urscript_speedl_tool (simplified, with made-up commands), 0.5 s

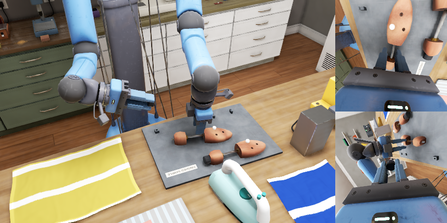R -73 532 678, 93 34 14, -35 93 5, 24. L 86 661 703, -3 98 18, 15 18 -97, 25. Base. Camera 733, -2 64 77, 100 3 0

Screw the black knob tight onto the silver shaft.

right: speedl(in_tool([0.000, 0.000, 0.000, 0.00, 0.00, 0.00]), a=5)
right: rq_move(254)
left: speedl(in_tool([0.000, 0.007, 0.028, 0.00, 0.00, 0.00]), a=5)
left: rq_move(188)
set_base([0.000, 0.000, 0.000])
